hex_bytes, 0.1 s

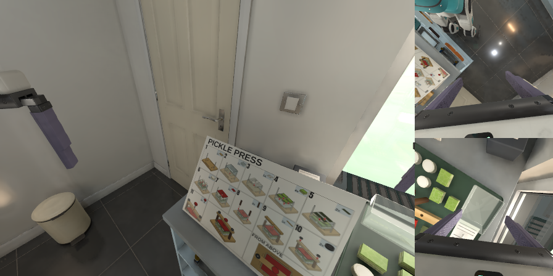R 636 401 282, 0 100 0, 48 0 88, 128. L -345 187 211, 0 100 0, -97 0 -26, 128. Base. Camera 522, 0 51 86, 100 0 0

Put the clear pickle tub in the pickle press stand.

7FE7D781F8007FE8CB000800800800800800800000800800800
